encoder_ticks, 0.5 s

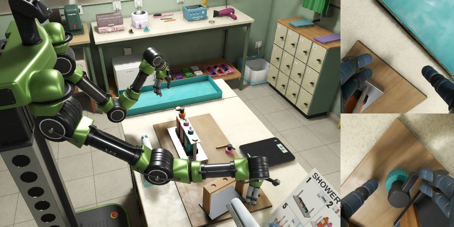R joints 21 50 48 37 -83 111, 744 -401 29, 0 0 -100, -66 -75 0, 57, tips 0 -36 146, 12 38 147, -12 39 147. L joints 2 26 121 -24 -111 -159, 556 277 174, 0 0 -100, 79 62 0, 69, tips 0 44 146, 12 -43 147, -12 -43 147. Torso joints 572. Base. Camera 237 -1040 1006, 21 78 -59, 96 -28 -3
2283,2620,2592,2470,1104,3313,57,0,-36,146,12,38,147,-12,39,147,2069,2340,3426,1775,789,235,69,0,44,146,12,-43,147,-12,-43,147,572,0,0,2048

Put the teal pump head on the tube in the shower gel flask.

2284,2619,2590,2472,1106,3311,42,0,-26,146,12,29,147,-12,37,147,2069,2340,3425,1775,790,235,70,0,44,146,12,-43,147,-12,-42,146,572,0,0,2048
